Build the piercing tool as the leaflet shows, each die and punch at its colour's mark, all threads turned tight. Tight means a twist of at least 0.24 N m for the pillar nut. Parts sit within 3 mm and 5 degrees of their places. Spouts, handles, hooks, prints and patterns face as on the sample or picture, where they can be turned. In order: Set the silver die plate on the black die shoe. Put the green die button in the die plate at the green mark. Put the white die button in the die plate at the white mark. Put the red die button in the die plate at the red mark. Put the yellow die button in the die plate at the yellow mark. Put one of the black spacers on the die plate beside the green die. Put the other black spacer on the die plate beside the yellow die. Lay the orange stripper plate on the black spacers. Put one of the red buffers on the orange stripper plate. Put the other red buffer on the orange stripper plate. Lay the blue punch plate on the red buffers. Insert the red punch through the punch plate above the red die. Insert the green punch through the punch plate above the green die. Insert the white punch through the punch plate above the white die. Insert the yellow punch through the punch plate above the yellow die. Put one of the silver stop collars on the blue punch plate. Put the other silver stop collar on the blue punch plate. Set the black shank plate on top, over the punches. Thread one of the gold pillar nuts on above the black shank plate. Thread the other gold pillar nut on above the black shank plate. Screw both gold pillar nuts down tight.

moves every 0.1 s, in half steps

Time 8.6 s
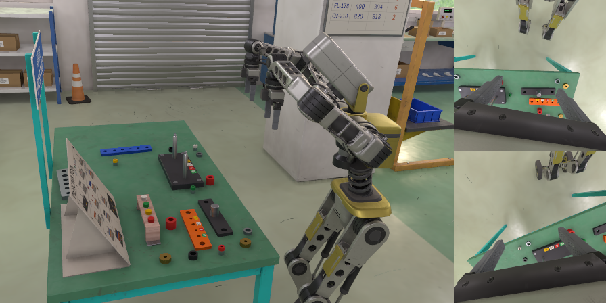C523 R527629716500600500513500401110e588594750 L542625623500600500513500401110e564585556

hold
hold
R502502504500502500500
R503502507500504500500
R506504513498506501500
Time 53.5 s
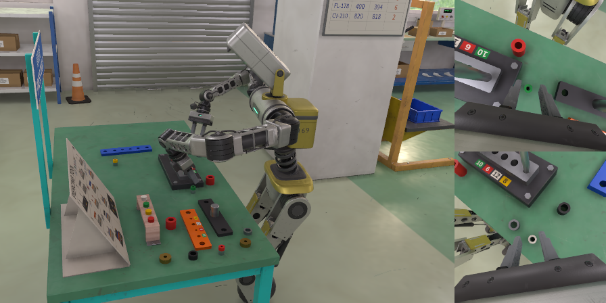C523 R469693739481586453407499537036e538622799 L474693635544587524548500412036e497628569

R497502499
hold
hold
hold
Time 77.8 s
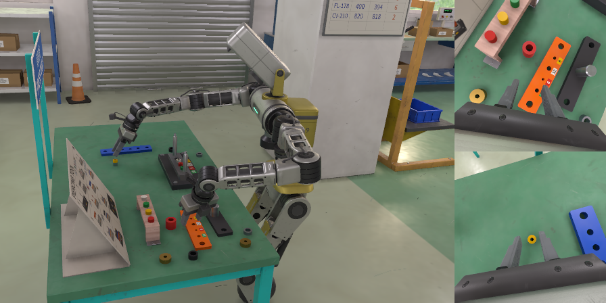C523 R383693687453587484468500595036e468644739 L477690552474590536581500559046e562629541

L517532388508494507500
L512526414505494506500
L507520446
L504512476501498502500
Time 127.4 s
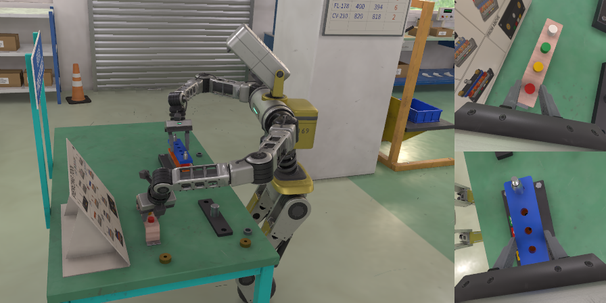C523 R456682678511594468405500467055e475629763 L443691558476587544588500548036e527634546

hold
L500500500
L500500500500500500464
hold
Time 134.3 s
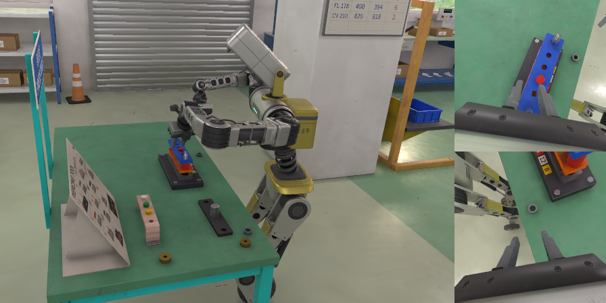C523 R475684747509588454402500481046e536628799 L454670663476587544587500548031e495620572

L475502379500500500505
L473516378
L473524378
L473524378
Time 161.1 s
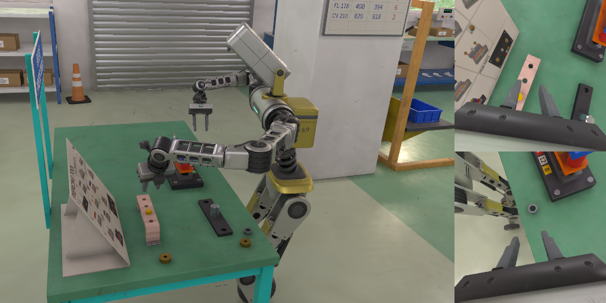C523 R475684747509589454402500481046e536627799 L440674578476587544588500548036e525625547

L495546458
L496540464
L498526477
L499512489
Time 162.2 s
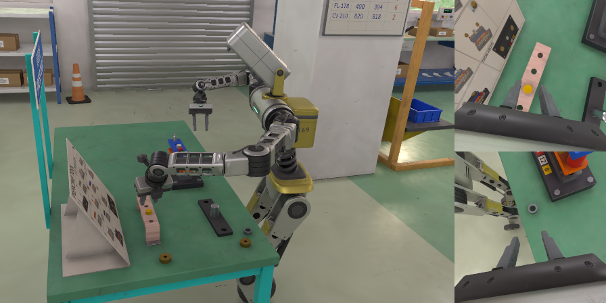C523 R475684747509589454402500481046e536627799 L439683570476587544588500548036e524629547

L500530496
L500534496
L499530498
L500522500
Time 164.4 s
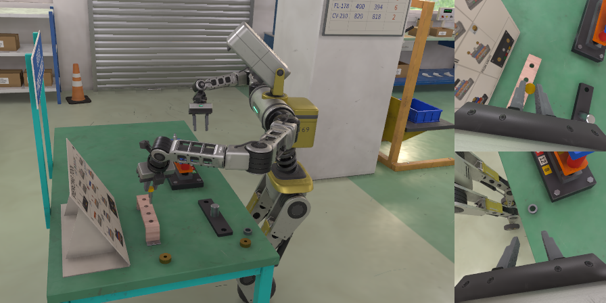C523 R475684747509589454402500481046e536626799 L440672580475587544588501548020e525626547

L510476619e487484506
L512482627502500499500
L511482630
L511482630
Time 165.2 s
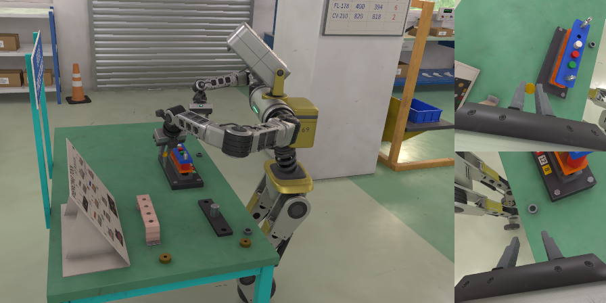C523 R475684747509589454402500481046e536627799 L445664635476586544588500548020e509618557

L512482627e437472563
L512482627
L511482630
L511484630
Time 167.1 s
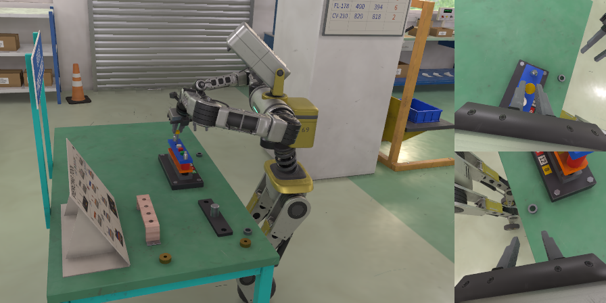C523 R475684747509589454402500481046e536627799 L451666692476586544588500548020e484611599

L500524500e498508501
L500532500
L500536500
L500538500
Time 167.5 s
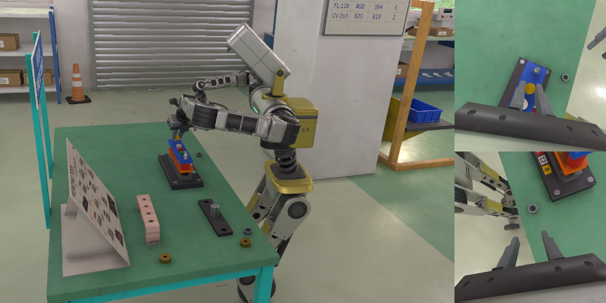C523 R475684747509589454402500481046e536627799 L450673692476586544588500548020e484613599

L500534500
L500528500
L500520500
L500510500
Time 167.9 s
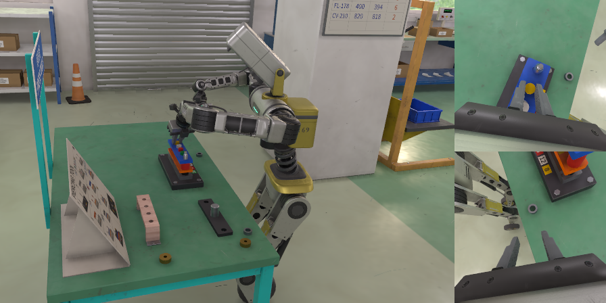C523 R475684747509589454402500481046e536627799 L450678692476586544588500548020e483617600

hold
L502502499
hold
hold
L500502500
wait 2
L500502500500500500511
hold
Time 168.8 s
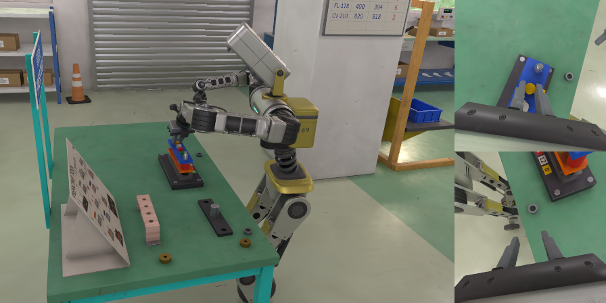C523 R475684747509589454402500481046e536627799 L451678692476586544588500548025e483617599

hold
hold
R499504494500502500500 L500490500
R500510482500504500500 L500470500
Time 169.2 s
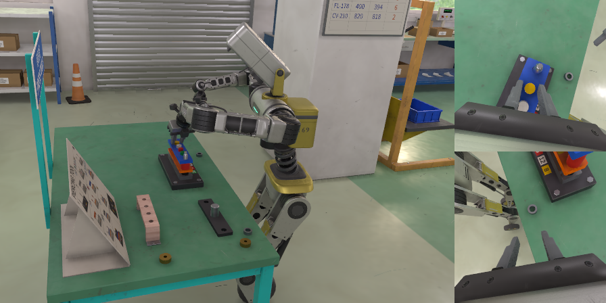C523 R475685746508588454402500482046e536627799 L451677692476586544588500548031e483617599

R501520464497510499500 L514458478500502500500
R500534440497516499500 L537458438500506500500
R500542422497520499500 L556466404500512500500
R501544418496522500500 L565476389500514500500
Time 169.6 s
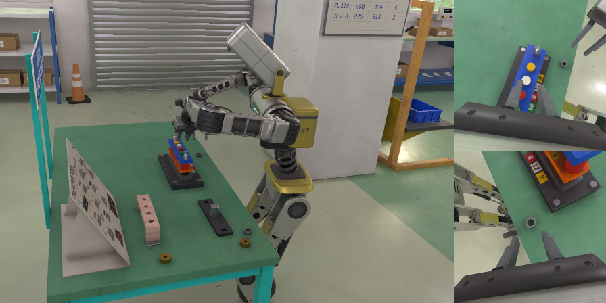C523 R475692733504588452400501494046e532627799 L459669678478586546590500543031e488612586

R501538433496518500500 L570488387499514498515e566496384
R501524455496512502500 L572496386499514498500e581502386
R500512476498508501500 L571506384499514498500
R499506489 L569522385499514498500
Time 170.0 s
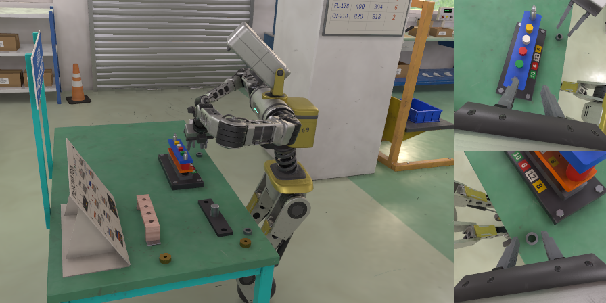C523 R475697724499586450400500502046e526628798 L472668656482586548594500535046e505613562

L570532387499516498500
L570538387497516499500
L570538387497514499500
L570538387499514498500
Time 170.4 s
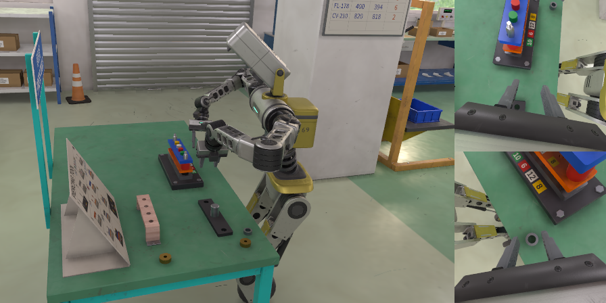C523 R475697724499586450400500502046e526629798 L489676629488586549597500524046e532622544

L570538387499514498500
L570538387499514498500
L570536387499514498500
L570536387499514498500e638520525
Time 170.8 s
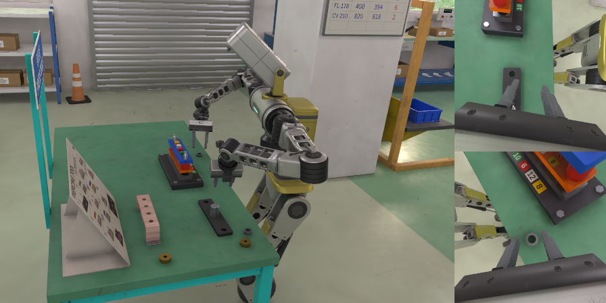C523 R475697724499586450400500502046e526629798 L502682608492586550599500515046e566628541

L570538387498514501500e620518533
L567538386500516500500e601516536
L567540386499514498500
L565540391499514498500
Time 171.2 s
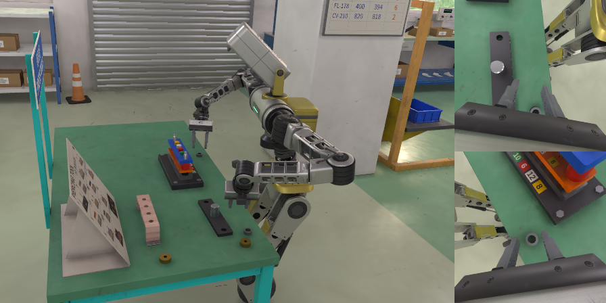C523 R475697724499586450400500502046e526628798 L518691581498586551600501504046e589632549

L557540411497512499500
L539532437497508499500
L522522463
L510512484499502498500
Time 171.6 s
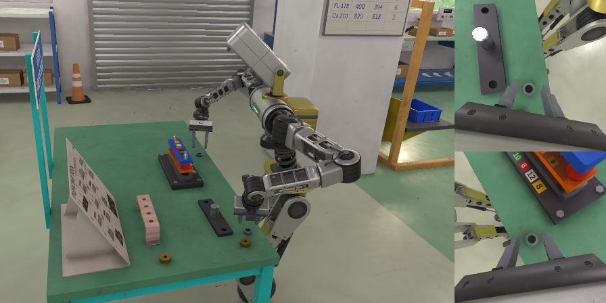C523 R475697724499586450400500502046e526628798 L525697570500586550600500499046e594631551

hold
hold
hold
hold
R500510500
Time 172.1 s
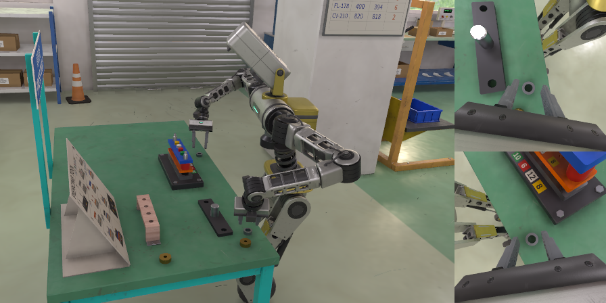C523 R475697724499586450400500502046e526628798 L525697570501587550600500498046e594631551

R500520500501500502500
R500530500
R502534499
R500530500
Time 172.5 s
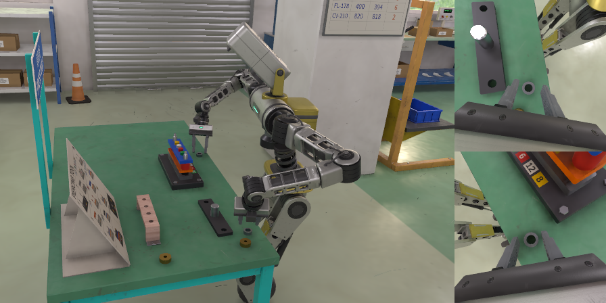C523 R475703724499587450400500502046e524629798 L525697570501587550600500498046e594631551

R501522502
R500510500
R500502500
hold
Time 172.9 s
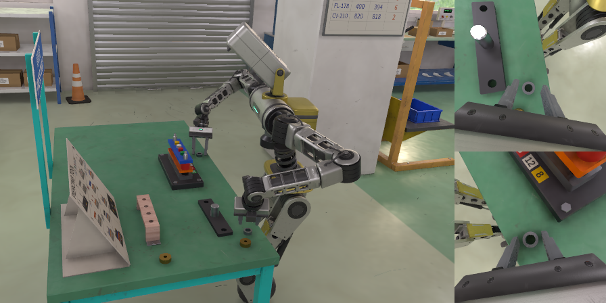C523 R475706724498587450400499502046e523630798 L525697570501587550600500498046e594631551

R500500500500500500460
R500500500500500500460
R500500500500500500469
hold
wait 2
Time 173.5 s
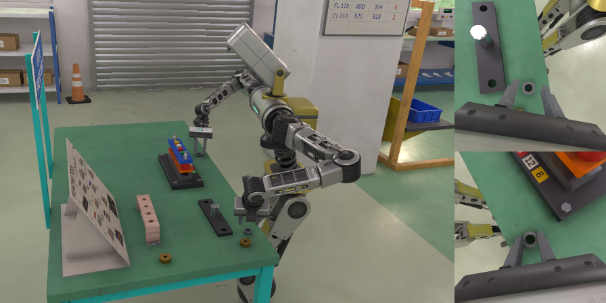C523 R475706724498587450400499502029e523630798 L525697570501587550600500498046e594631551

R497486499
R494466496
R481440483
R465420468
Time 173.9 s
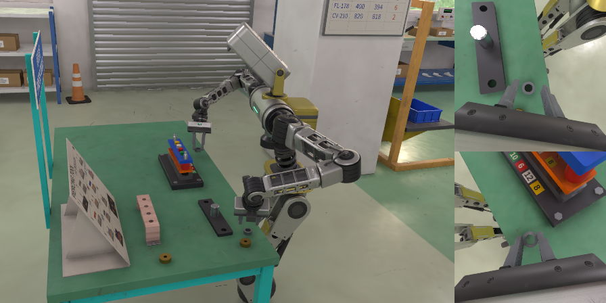C523 R472696721498587450400499502029e523629798 L525697570501587550600500498046e594631551

R453410458
R444408453
R444408452e429490476
R443410450e425482469 Le500504500
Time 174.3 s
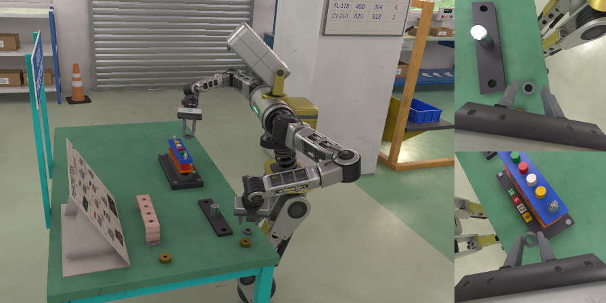C523 R460677712499587450400500502029e511629794 L525697570501587550600500498046e594630551

R440424449
R442444448
R453472458
R466492472
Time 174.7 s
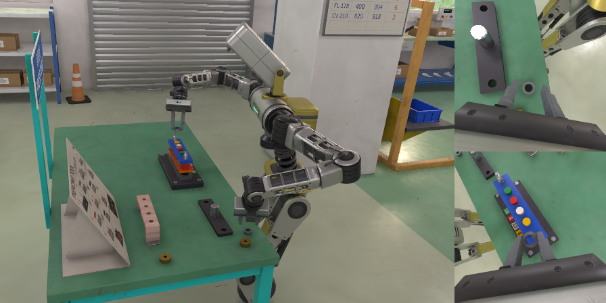C523 R449667702499587450400500502029e496625786 L525697569501587550600500498046e594631551

R483502488
hold
R500500500
hold
hold
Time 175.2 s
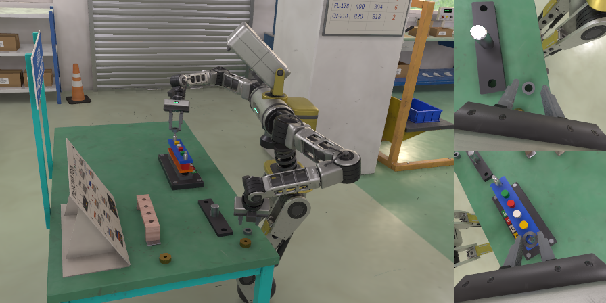C523 R448667701498587450400499502029e494626784 L525697570501587550600500498046e594631551

R500512500
R502522499
R502526499
R500526500
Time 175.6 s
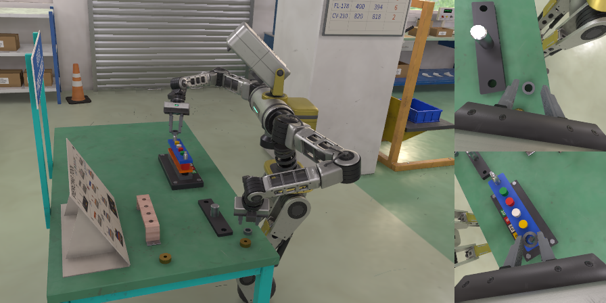C523 R448670701499587450400500502029e494627784 L525697570501587550600500498046e594631551

R500528500
R500530500
R500528500 L500508500
R500524500 L500520500
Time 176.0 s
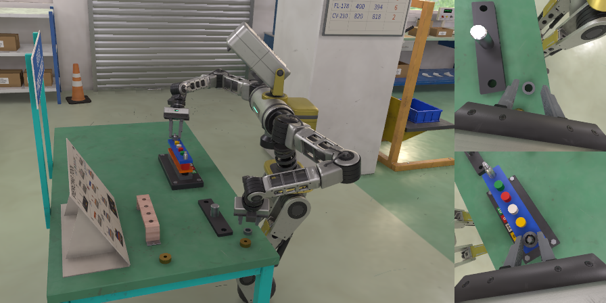C523 R448676701499587450400500502029e494629784 L525697570501587550600500498046e594631551

R500512500 L500530500
L500534500
L500528500
L500520500
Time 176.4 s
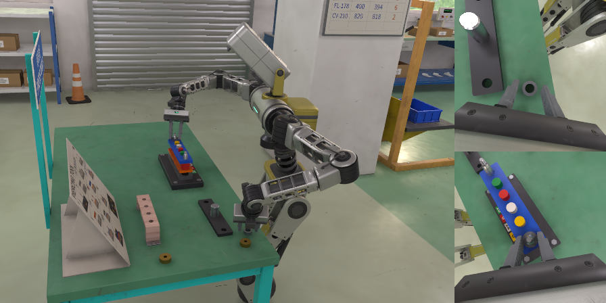C523 R448678701498587450400499502029e494629784 L525704570501587550600500498046e592631550

L500512500
hold
R500502500
L500500500500500500460
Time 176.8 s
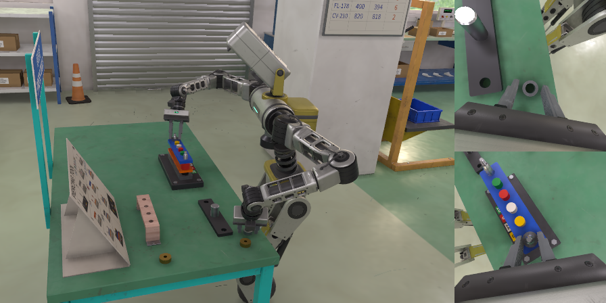C523 R448678701498587450400499502029e494629784 L525706570501587550600500498046e591631550

L500500500500500500460
L500500500500500500460
L500500500500500500490
L500500500500500500490
L500500500500500500490
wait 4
R500502500501500497512
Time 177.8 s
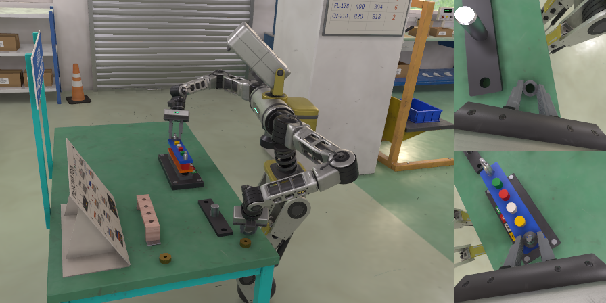C523 R448678701498587450400499502029e494629784 L525706569501587550600500498029e591631550

hold
R500502500500500500500
hold
R500490500 L499490503
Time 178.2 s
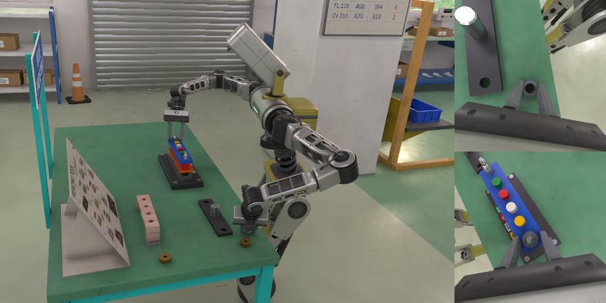C523 R448678701499587450400500502041e494629784 L525706569501587550600500498029e591631550

R500472500 L497474504e507508505
R497460521502500499500 L488452517
R490456558506500499500 L469432542
R482472593509500500500 L451430570
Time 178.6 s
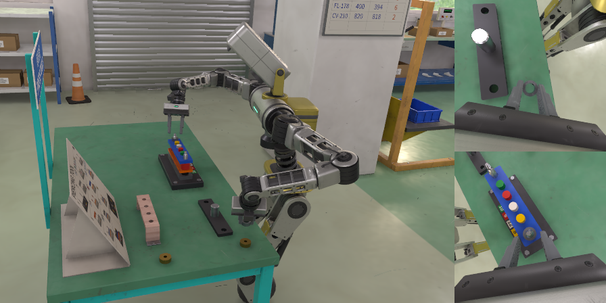C523 R447671706499588452400500502041e496627786 L522696574501587550600500498029e592631550

R480500616512500501500 L438444587
R480520625513500500511 L431456597
R480526625514500498500 L428462599
R483522603513500498500 L427464602
